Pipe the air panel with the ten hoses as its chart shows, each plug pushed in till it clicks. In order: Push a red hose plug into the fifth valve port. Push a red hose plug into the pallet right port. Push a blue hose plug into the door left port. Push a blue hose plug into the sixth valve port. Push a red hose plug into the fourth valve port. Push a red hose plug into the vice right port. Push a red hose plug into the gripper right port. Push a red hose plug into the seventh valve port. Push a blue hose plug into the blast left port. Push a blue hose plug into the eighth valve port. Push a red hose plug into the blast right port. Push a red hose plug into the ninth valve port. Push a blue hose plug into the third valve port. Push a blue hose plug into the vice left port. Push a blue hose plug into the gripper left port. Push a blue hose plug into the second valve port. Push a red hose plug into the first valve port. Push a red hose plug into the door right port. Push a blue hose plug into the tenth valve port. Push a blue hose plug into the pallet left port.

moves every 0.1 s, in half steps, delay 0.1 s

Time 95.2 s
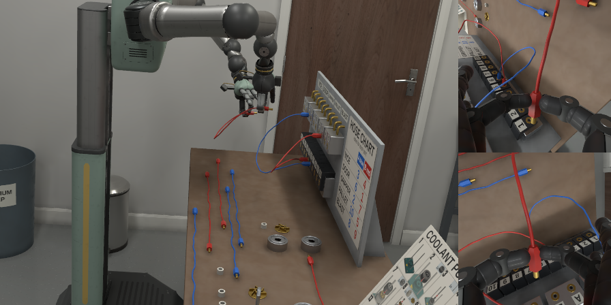C520 R548635745506598521512479597008t500486626i523577645m500512632r477578645e519549662 L540661806523563426481577560007t500514628i523422645m500490631r477413641e473573899

R567488565473466502500e546442652 L597558475479522489500
R547488547480476498500e522454619 L591554473479522489500
R526490524489486497500t500514490m500474481 L588548471485516490500
R509494504 L584540469491510493500
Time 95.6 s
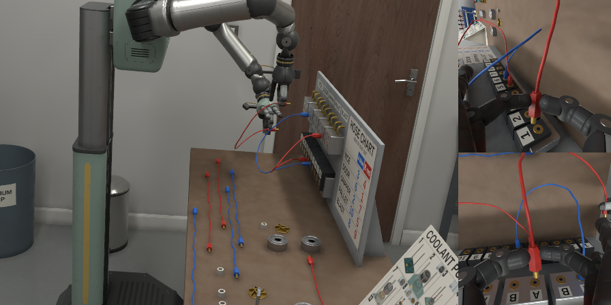C520 R560633757502600506493494600008t500486626i523577645m500512632r477578645e525539688 L562673801514550415496587550007t500514628i523422645m500490631r477413641e493586884

L573530459
R498500497 L553522448
L530514433e538522442
R497498502 L513506420
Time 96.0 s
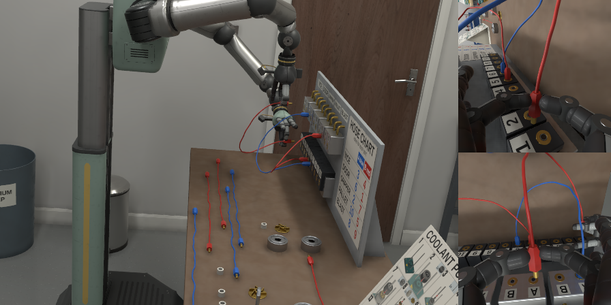C520 R560633756502600506493494600008t500486626i523577645m500512632r477578645e525539688 L574679789513548413498587548007t500514628i523422645m500490631r477413641e503593870

L506502413
L503504415
L501506420
L499506433
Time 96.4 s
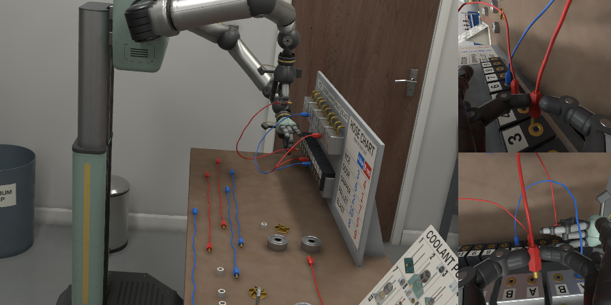C520 R560633756502600506493494600008t500486626i523577645m500512632r477578645e525539688 L575680771513549414498587549007t500514628i523422645m500490631r477413641e507597860

L499504452
L498504469
Rt500514491m500474480 L497502483
hold
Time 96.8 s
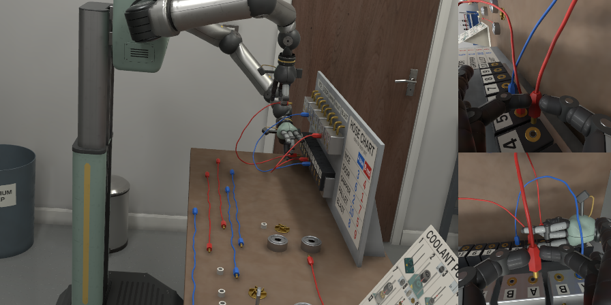C520 R560633756502600506493494600008t500486626i523577645m500511632r477578645e525539688 L576682763513549414498587549007t500514628i523422645m500490631r477413641e509599856

hold
hold
hold
L504494507498500501500
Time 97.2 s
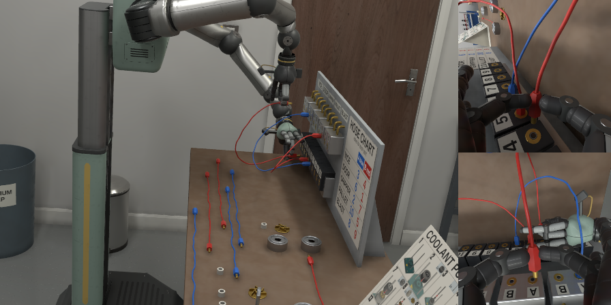C520 R560633756502600506493494600008t500486627i523577645m500511632r477578645e525539688 L576682763513549414498587549007t500514628i523422645m500490631r477413641e509599856

L514492515497500502500
L516494511
L513498502
L511500496
